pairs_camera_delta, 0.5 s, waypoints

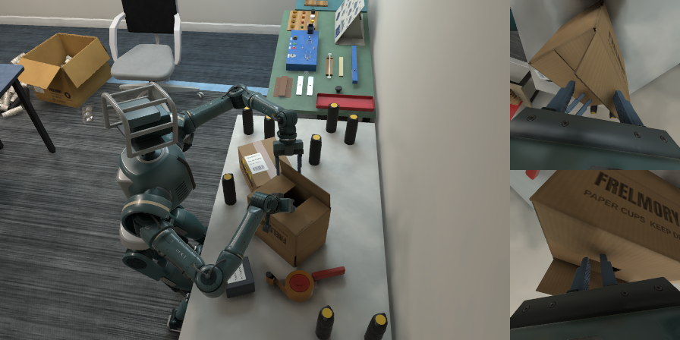R 127 144 1554, 50 18 85, -86 6 50, 19. L 130 6 1608, 5 94 33, 100 -6 1, 70. Base. Camera 1496, -4 -68 -73

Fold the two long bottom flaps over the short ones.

R: position x=+1 y=+6 z=+5 rotation rx=-0.4 ry=-0.3 rz=+0.3 grip=+1 | L: position x=-35 y=+43 z=-4 rotation rx=-0.2 ry=+0.2 rz=+0.3 grip=-1 | base forward=+0 left=+0 turn_left=+0.0
